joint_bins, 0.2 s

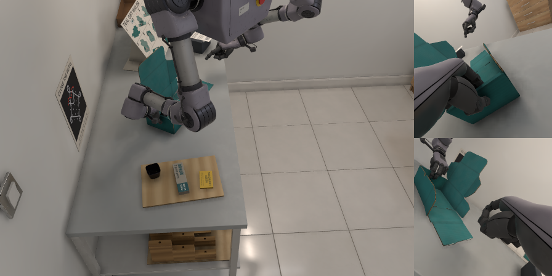R joints -34 41 100 123 -41 -104, 264 -284 106, 30 41 -86, 53 67 51, 0, tips 33 78 94, 26 110 121, 5 40 64, -11 38 59, -27 37 54. L joints -27 7 110 56 -74 -87, 220 154 61, 4 -21 -98, -19 96 -21, 3, tips 15 -36 123, 21 -54 126, 5 -54 125, -12 -43 55, -28 -40 51. Torso joints 744. Base. Camera -653 885 1110, 45 -53 -72, -77 -64 -2

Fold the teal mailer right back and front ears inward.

127 129 129 129 129 128 0 128 128 128 128 128 128 128 128 128 128 128 128 128 128 128 132 127 116 129 132 120 0 128 128 128 128 128 128 128 128 128 128 128 128 128 128 128 139 128 128 128
